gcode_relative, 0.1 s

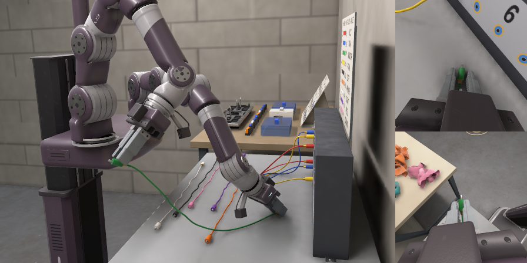R 241 -401 266, -46 -53 -71, -77 64 2, 12. L 548 -39 18, 47 53 -71, 75 -66 0, 24. Base. Camera 641 -1209 510, -26 94 -21, 96 26 -3

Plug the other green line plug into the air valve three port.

T1 G91 G1 X0.0 Y0.0 Z0.0 A0.0 B0.0 C0.0 S0.3
T2 G91 G1 X0.0 Y0.0 Z0.0 A0.0 B0.0 C0.0 S3.4
